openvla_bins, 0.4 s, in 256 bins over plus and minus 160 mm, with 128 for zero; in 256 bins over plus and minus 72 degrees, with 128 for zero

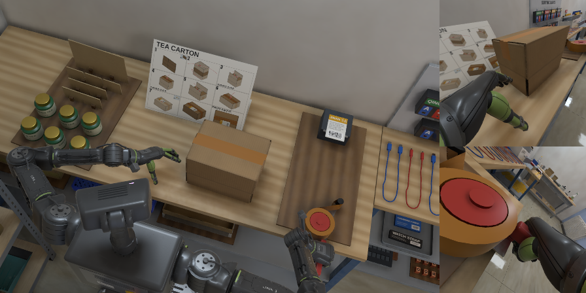R 366 401 1665, 4 51 86, 99 8 -10, 0, tips 10 54 110, 20 35 78, 6 37 77, -8 25 76, -19 26 74. L -196 88 1687, 44 63 64, -68 70 -22, 96, tips 15 12 123, 21 -104 125, 4 -106 125, -13 -107 122, -28 -105 102. Base. Camera 1582, 7 -52 -85

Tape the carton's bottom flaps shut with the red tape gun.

124 126 126 127 123 131 132 127 81 139 129 166 166 126 173 164 124 182 163 124 177 153 128 128 128 128 128 128 255 128 128 128 128 128 128 128 128 128 128 128 128 128 128 128 128 128 128
